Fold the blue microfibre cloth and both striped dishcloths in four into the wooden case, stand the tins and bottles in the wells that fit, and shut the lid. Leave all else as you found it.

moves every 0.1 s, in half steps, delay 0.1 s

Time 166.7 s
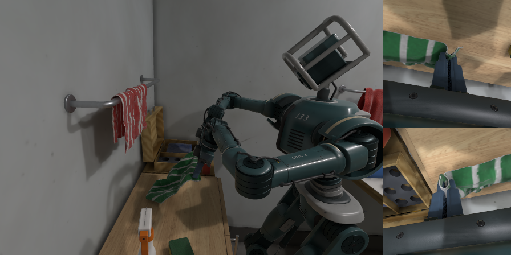C517 R507602488466594501497500400003e551551558 L505605444466594500498499400003e539564371

R497446490 L496442489
R499446491 L498442489
R499442491501500502500 L499440491
R504444491 L502442492501500502500e500464493
R508444493501500502500 L505440493
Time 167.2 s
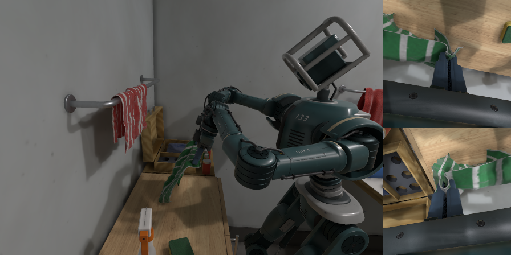C517 R507587486465594501497500400003e549543556 L505589442466594500497499400003e539556370

R510444494499500503500 L509440492499500503500e503454494
R510448494 L510444494e505446493
R510452494501500502500 L510446494499500503500e508442491
R511456496502500503500 L513452495e511442491
R514460496 L514456496
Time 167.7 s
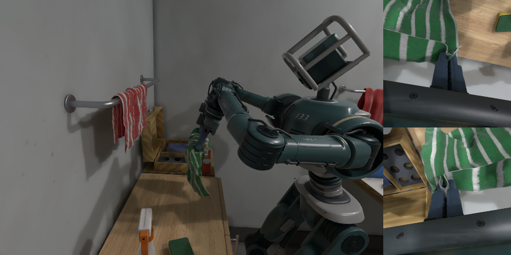C517 R510573484463593501497500400003e550537554 L508574440464593500497499400003e541541368

R517464497 L515460498501500502500
R518472499 L518468499e509470495
R521474500 L522472499e512460493
R525478499 L525474499e511464496
R528482500 L528480500
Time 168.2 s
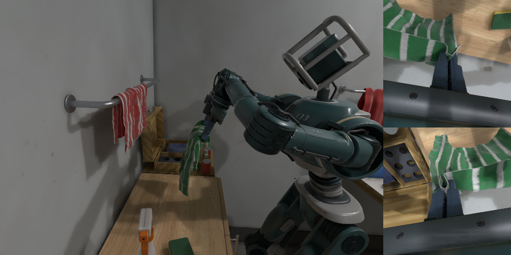C517 R515565483462593501497500400003e551532554 L514565439463593500497499400003e543532367

R528484500 L528482500e510476497
R526486501 L526484501e511472496
R522488501 L523486500e510476497
R512494500 L513494499e506486499
L504500500
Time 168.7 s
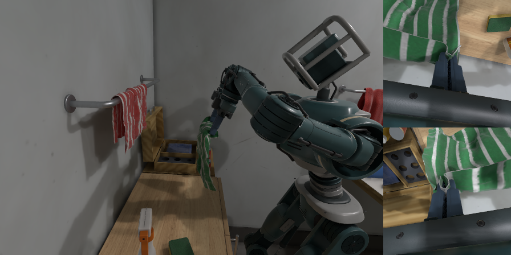C517 R521561483463593501497500400003e552530554 L520562439463593500497499400003e546527366

hold
hold
hold
hold
hold
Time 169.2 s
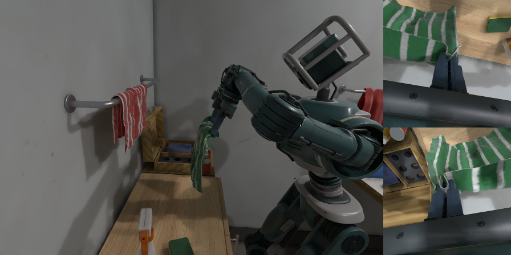C517 R521561483463593501497500400003e552530554 L520562439463593500498499400003e546527366

hold
hold
hold
hold
hold
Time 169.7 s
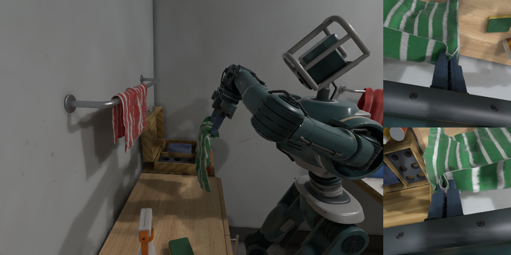C517 R521561483463593501497500400003e552530554 L520562439463593500498499400003e546527366

R508504502 L507504500
R517508502 L517508502
R520512502 L520510502
R520514502 L520512502
R517516502 L517516502502500499500
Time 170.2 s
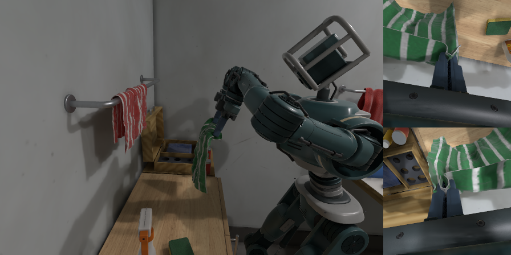C517 R525564484462593501497500400003e553531556 L524564440463593500498499400003e545527366

R514518501 L514518501
R510520501 L507520500
R504522502 L503522501501500502500
R497526499 L496526500
R492530498 L490528499
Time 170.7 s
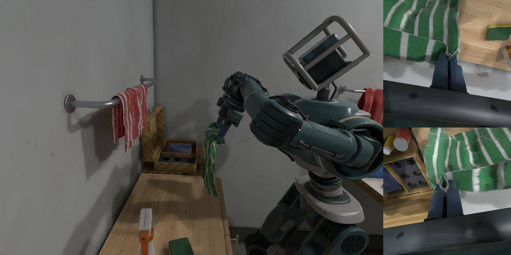C517 R527570484463593501497500400003e553534557 L525570440462593501498500400003e545530365

R486530499 L486530499
R483530498498498501500 L483530498
R480528498 L477526497
R476526498 L475524496
R470522496 L470524496
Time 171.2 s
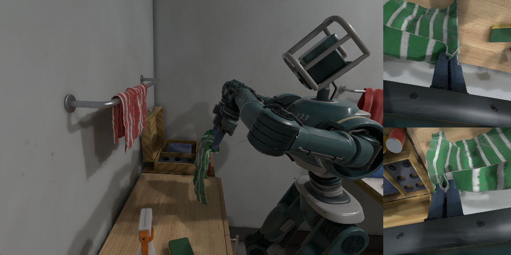C517 R522578484462593501498500400003e551538557 L520577439462593501498500400003e544535364

R467522496 L468524497
R466522497e494506494 L466522497
R464520498 L463520496
R465518495 L463518496
R463518496 L463518496
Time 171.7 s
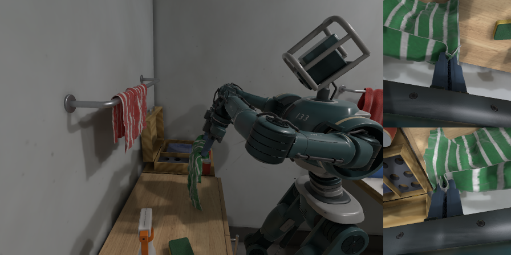C517 R512584483462593501498500400003e549541555 L511583439463593501498501400003e543539364

R463518496 L465518495e498504504
R463516496 L463518496
R463516496 L463516496498500501500
R462516494 L462518494
R463518496 L463516496
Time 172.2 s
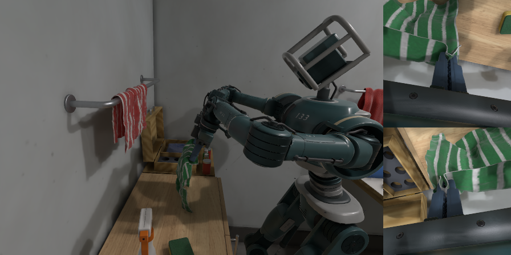C517 R502588482462593501498500400003e546544552 L500588437462593501498500400003e542542365

R463518496 L466518497
R463518496 L466518497
R466518497 L465518495
R467518496 L467518496
R467518496 L468520497
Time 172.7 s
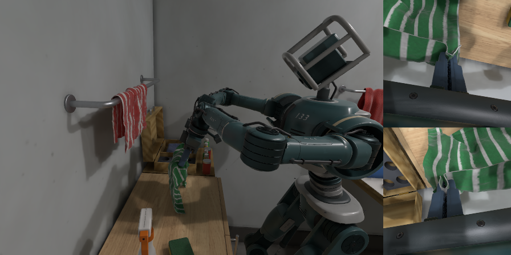C517 R492593481462593501498500400003e544547548 L491593437463593501498500400003e540545367

R468518497 L468520497
R471520498 L473520497
R476520498e494502490 L476518498
R477520497 L477518497
R480518498 L480520498
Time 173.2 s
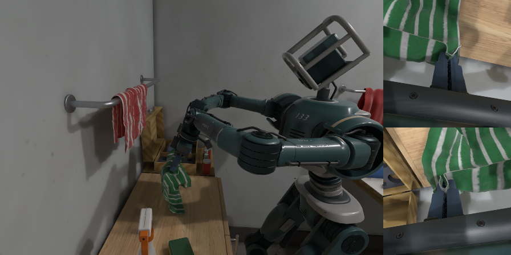C517 R485599480462593501498500400003e542549545 L483598436462593501498500400003e539548369

R483520498 L483522498
R485520497 L485520497
R486520499 L485520497
R487518498 L487520498
R487518498 L490518499
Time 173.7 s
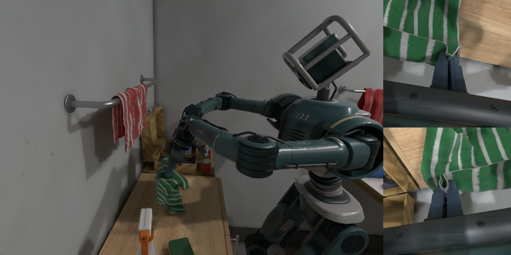C517 R480604479462593501498500400003e540552543 L479604436462593501498500400003e539552371

R490518499 L490516499
R493514500 L492514498e499502503
L496508500e499498503
R499502498 Le499496503
hold
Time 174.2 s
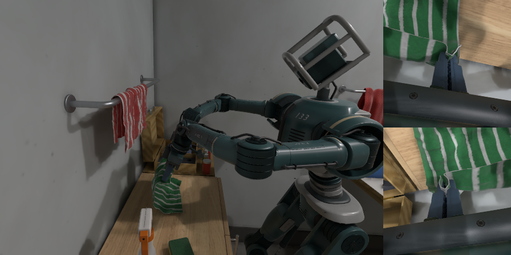C517 R479607479462593501498500400003e540554542 L477607435462593501498500400003e538552372

hold
hold
hold
hold
hold
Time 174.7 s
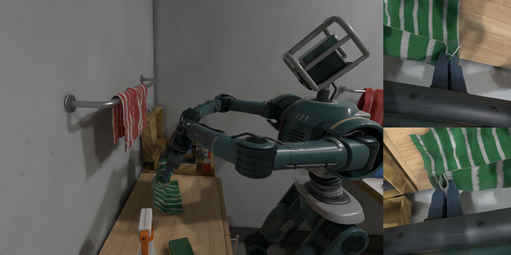C517 R479607479462593501498500400003e540554542 L477607435462593501498500400003e538552372

hold
hold
hold
hold
R497502502 L497504499
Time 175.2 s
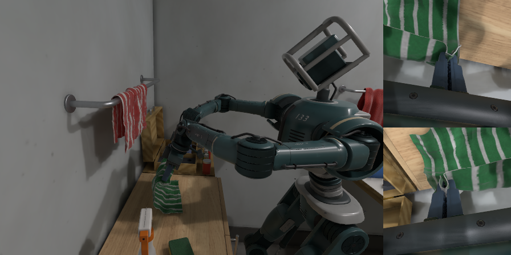C517 R479607479462593501498500400003e540554542 L477607435462593501498500400003e538552372

R490506503 L494508501
R489508504500498500500 L490510503
R489510504 L490510503500498500500
R489512504500498500500 L491512505500496500500
R487512505500496500500 L489514504
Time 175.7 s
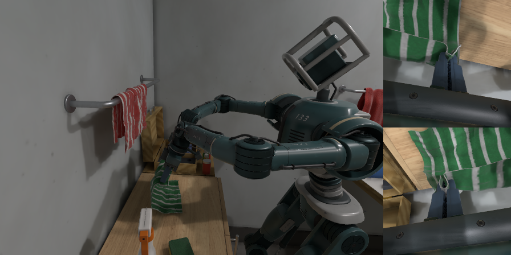C517 R476609480462593500499500400003e539555541 L475609436462593501499500400003e538554374

R485512506 L490516506500498500500
R485514506500498500500 L490516506500496500500
R485516506500496500500 L490518506
R485518506e497500495 L490518506500496500500
R485518506501496502500e497500495 L492520507
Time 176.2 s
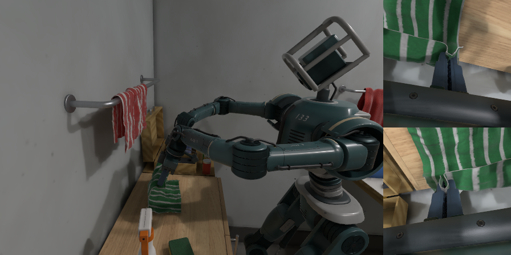C517 R472614482463593499502500400003e539556541 L472614438463593499502500400003e537557378

R485518506501496502500 L493522508498496501500
R483520507500496500500 L492524509498496501500
R482522508500496500500 L493524511500496500500
R484522509500496500500 L494524510500494500500
R487522510500494500500 L498524508500494500500
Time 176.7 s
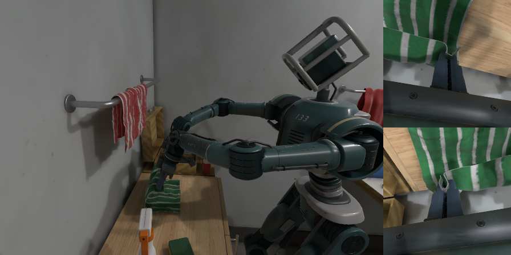C517 R467619484462593498506500400003e539559540 L470621441463593497507500400003e536560383

R491524508 L501524506
R497524506500496500500 L506524506501498497500
R505524504499496498500 L512522505
R510526506501498497500 L516520504501498497500
R515524505501498497500 L520520502501498497500
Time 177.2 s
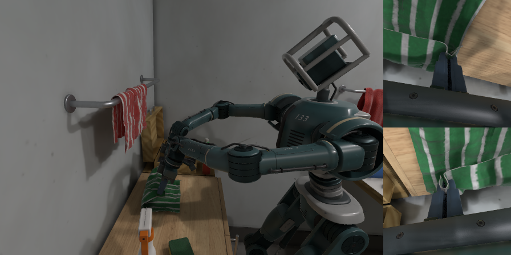C517 R467626486464593497509500400003e539563540 L472627442464593497509500400003e536564384

R518522503501498497500 L520520502501498497500e501502497
R518520503500498496500 L521518504501498497500
R518520503500498496500 L518516503500498496500
R518518503501498497500 L517516502
R516514504501498497500 L518512503
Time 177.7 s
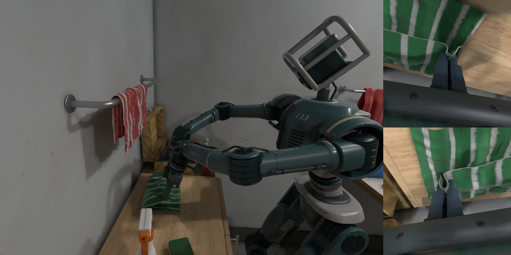C517 R472632487466594496511500401003e541565542 L478632443467594496511500401003e537565384

R515512503 L517512502501498497500
R517512502501500497500 L515510503
R515512503501500497500 L513510502
R513508502 L513508502499500498500
R513506502 L513508502
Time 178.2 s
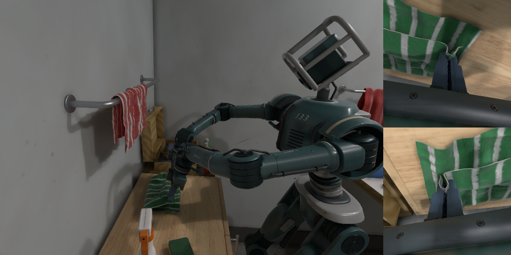C517 R476635487468595496511500401003e542566544 L482634443469595496512500401003e537567383

R510506501499498498500 L511506503
R507504500
L502500499
hold
hold
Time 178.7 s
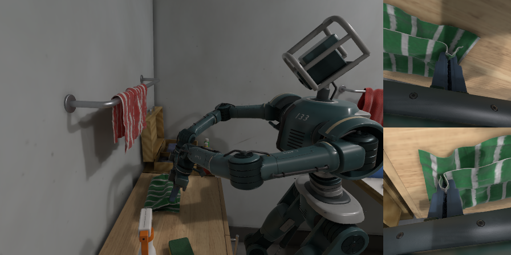C517 R478635488469595496512500401003e543566545 L483635444469595496511500401003e537567382

R503500498502502499500 L501502497501500497500
R510502497 L504504495501502497500
R515504494501504497500 L508506493501504497500
R518508494501504495500 L510506494501504495500
R518510494501504495500 L510508494501504495500
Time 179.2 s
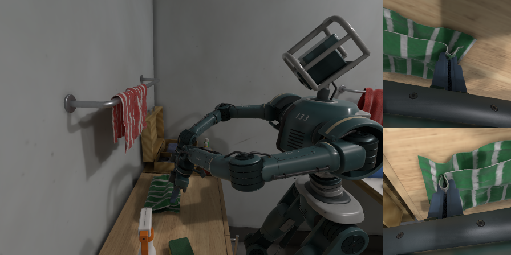C517 R480636487471596498509500400003e542567545 L485636442472596498509500400003e538568381

R518512494500504496500 L509510495501504497500
R516512495501504497500 L509512495501504497500
R512512497501504497500 L507514496501504497500
R510514497 L505512497
R508512498499502498500 L503510498499502498500
